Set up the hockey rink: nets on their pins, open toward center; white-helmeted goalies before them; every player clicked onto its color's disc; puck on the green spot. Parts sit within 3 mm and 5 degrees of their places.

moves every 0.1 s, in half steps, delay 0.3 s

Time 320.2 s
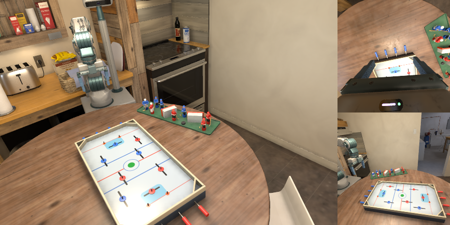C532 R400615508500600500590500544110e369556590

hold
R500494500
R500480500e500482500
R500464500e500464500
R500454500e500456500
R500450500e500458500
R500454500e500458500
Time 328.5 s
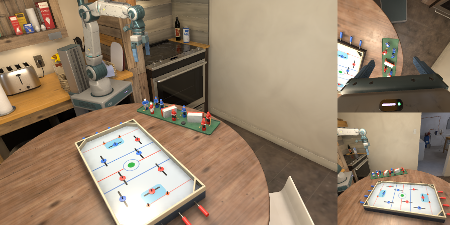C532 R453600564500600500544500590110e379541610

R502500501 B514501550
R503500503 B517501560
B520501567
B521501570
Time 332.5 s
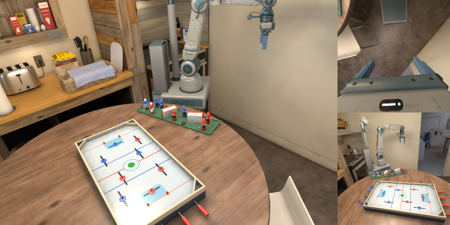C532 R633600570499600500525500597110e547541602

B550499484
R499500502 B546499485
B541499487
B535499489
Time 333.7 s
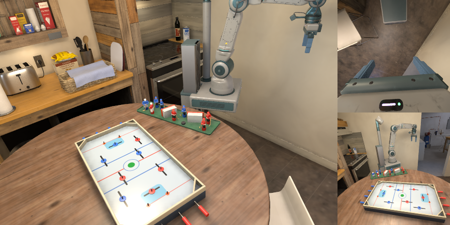C532 R669600547499600500535500594110e590541586

hold
hold
B502500494
B506500486
B510500476
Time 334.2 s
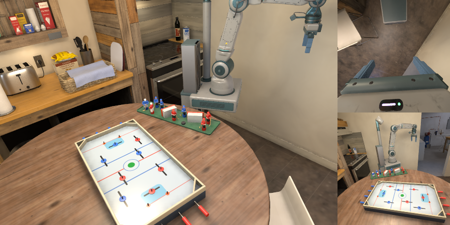C532 R669600547500600500535500594110e590541586

B514500467
R500500498 B517499459
B520499451
B523499446
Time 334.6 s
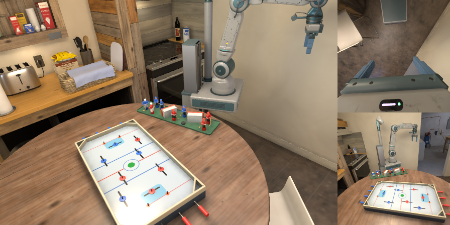C532 R669600541500600500539500592110e592541582

R500500498 B526499440
B529498434
B530498428
B532498425
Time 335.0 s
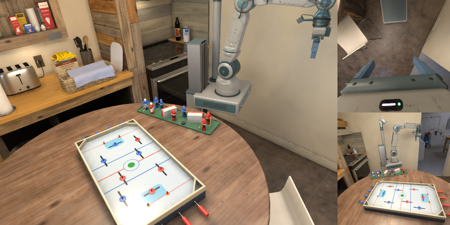C532 R667600521500600500553500585110e598541573

B533498423
R500500498 B534497419
B534497417
B534497419
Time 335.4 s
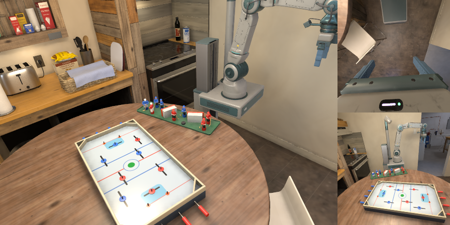C532 R659600493500600500570500571110e603541559

B534497422
B533497423
B532497425
B530498429
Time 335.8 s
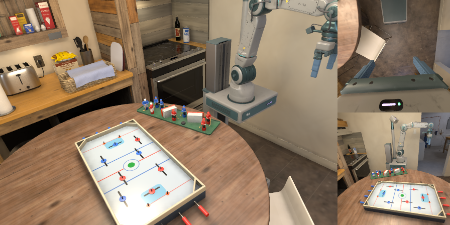C532 R643600465500600500586500551110e605541542

B528498434
B526498439
B524498444
R500500500 B521498452
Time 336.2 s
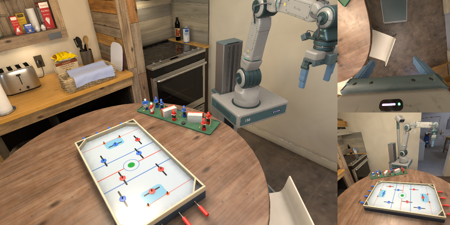C532 R622600443500600501595500531110e604541528

B517499460
B513499468
B510499475
R502500501 B507499483
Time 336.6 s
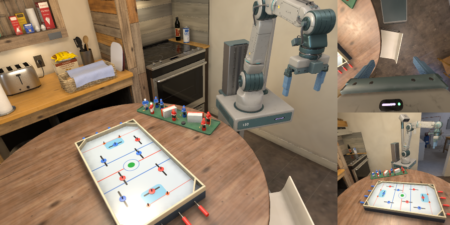C532 R603600429500600501599500513110e601541518

R502500501 B503499492
hold
hold
hold
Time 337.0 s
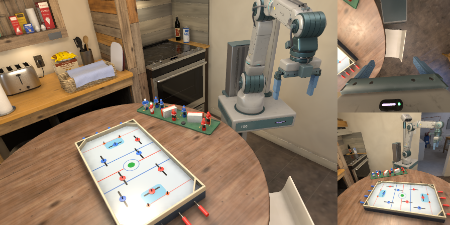C532 R598601426500600501600500508110e599541514

hold
hold
hold
B500500500
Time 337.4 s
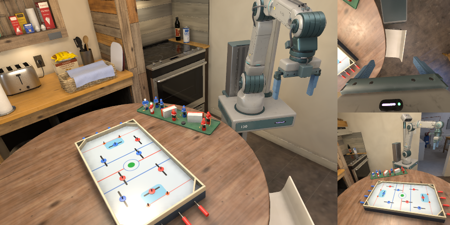C532 R598600427500600500600500508110e599541515

R496502499
R489504498500502498500
R479508499499504496500
R468512497497504497500
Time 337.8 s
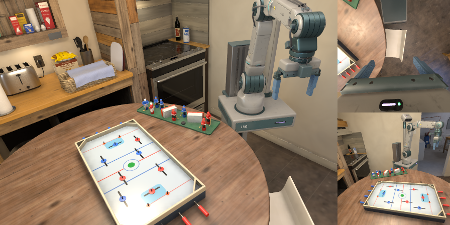C532 R598601427500600500600500508110e599541515

R460514497497504495500
R452518497496506493500
R442522497494508493500
R432524500492510494500
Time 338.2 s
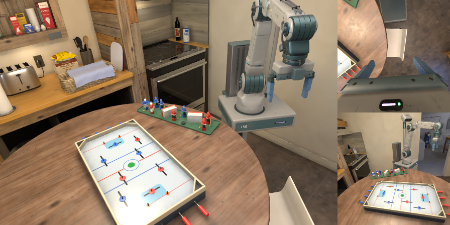C532 R591603426503600499600497505110e598541515

R425526504492512494500
R416528508490514492500e477500506
R409532514490516492500
R402532519488518495500
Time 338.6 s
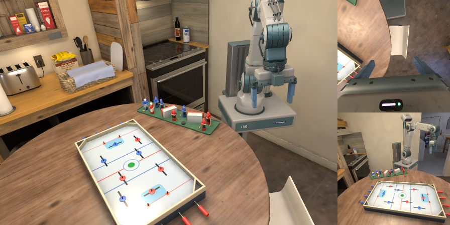C532 R577608426508599493600492498110e596541515

R399532524486518495500
R393532534485520497500
R387534544485524497500e478500518
R385534554484524500500e476500518
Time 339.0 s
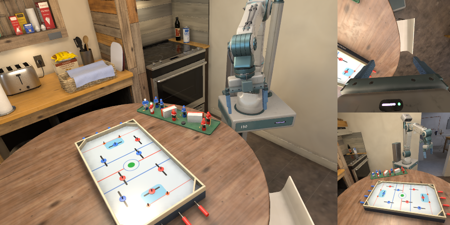C532 R556615431512598483598486487110e591541517

R383534563484526504500e480500519
R388532572487528505500e484500518
R391532584487528505500e484500520
R393532594487530507500e487500522
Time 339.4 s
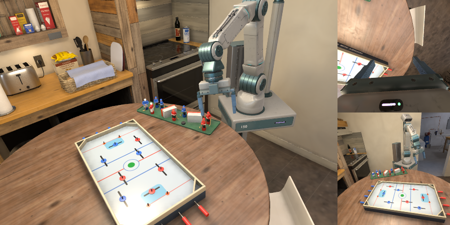C532 R529624444506595468593483469110e587541520

R401532602490530511500e489500523
R411532608493530512500e491498523
R418530614493532512500e493498522
R428528618495532512500e493500522
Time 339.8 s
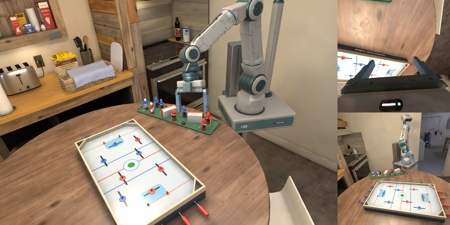C532 R509630463495592461586484452110e583541525

R440528619498530511500e495500522
R452526616500528510500e496500519
R460524615500528510500e498500519
R469522610502526510500e500500518
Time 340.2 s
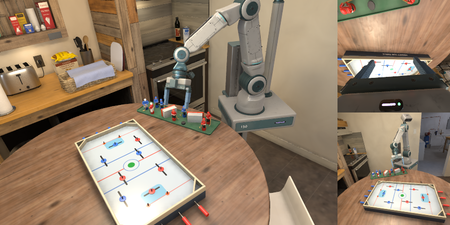C532 R494636489478589460574489434110e582541530

R479520602504524509500e500500516
R487520592504522507500e501500514
R491516582503520505500e501500512
R494514571503516505500e501500512
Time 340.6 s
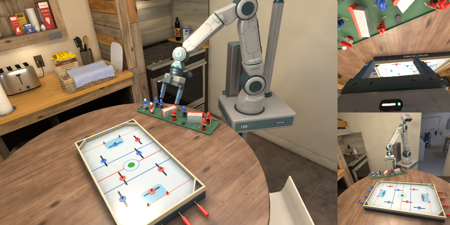C532 R487641513465587467561495421110e581541534

R497512558503512503500
R501510545505510503500
R501506531502508501500
R502502516
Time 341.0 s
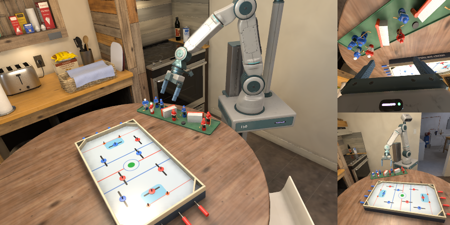C532 R486644528458587473551498414110e581541536

hold
R499500502
R500500500
hold
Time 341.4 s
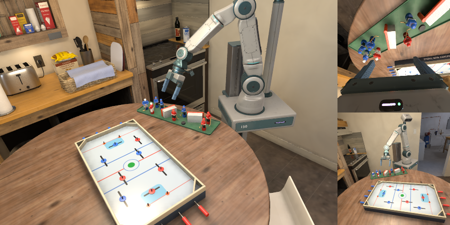C532 R486645533456587476548499412110e581541537

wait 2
R496536501500502502460
R495574503500502502460
R493592504502502500460
R495586503502502500483
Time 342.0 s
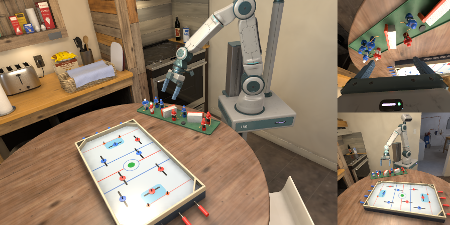C532 R486646533456586476547500412109e579541537

R499574502500500500500e443524545
R500556502e456522548
R500530502e478514530
R501510498e494504510
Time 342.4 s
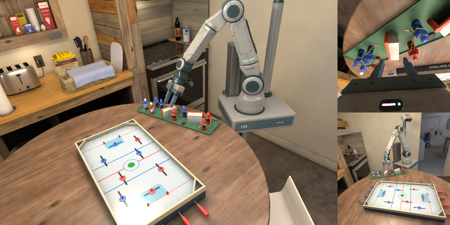C532 R485665533456587477546501411053e565546544

R501500498
hold
R498498500500500500479
hold
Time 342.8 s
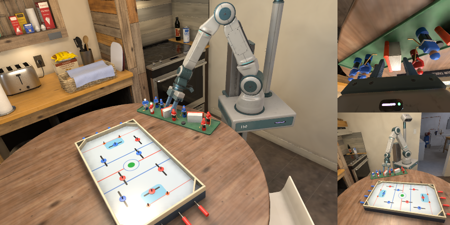C532 R485671533456587477547500411053e562548548

R500500500
hold
hold
hold
